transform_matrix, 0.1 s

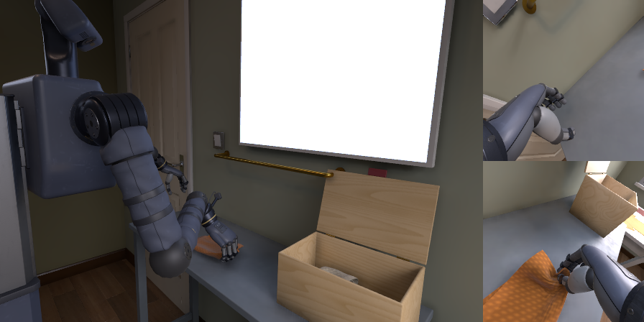R 458 -200 27, 21 13 -97, 19 -98 -9, 0, tips 15 44 123, 21 57 125, 4 56 125, -13 51 122, -27 53 110. L 580 240 153, 6 -2 -100, -94 34 -7, 51, tips 15 -14 124, 21 -80 126, 4 -80 126, -13 -80 121, -28 -82 109. Camera -224 -815 506, 77 62 -15, 63 -77 1
right matrix: 0.958 0.192 0.212 0.458 0.167 -0.977 0.130 -0.200 0.232 -0.089 -0.969 0.027; gripper: 0.000; thumb: 0.015 0.044 0.123; index: 0.021 0.057 0.125; middle: 0.004 0.056 0.125; ring: -0.013 0.051 0.122; little: -0.027 0.053 0.110
left matrix: -0.341 -0.938 0.062 0.580 -0.940 0.341 -0.022 0.240 -0.001 -0.065 -0.998 0.153; gripper: 0.051; thumb: 0.015 -0.014 0.124; index: 0.021 -0.080 0.126; middle: 0.004 -0.080 0.126; ring: -0.013 -0.080 0.121; little: -0.028 -0.082 0.109

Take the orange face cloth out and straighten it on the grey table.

right matrix: 0.956 0.202 0.214 0.454 0.176 -0.975 0.132 -0.202 0.235 -0.089 -0.968 0.026; thumb: 0.017 0.052 0.119; index: 0.020 0.049 0.122; middle: 0.004 0.053 0.124; little: -0.028 0.054 0.110
left matrix: -0.341 -0.938 0.062 0.580 -0.940 0.340 -0.021 0.240 -0.001 -0.065 -0.998 0.153; index: 0.021 -0.079 0.126; little: -0.028 -0.083 0.109
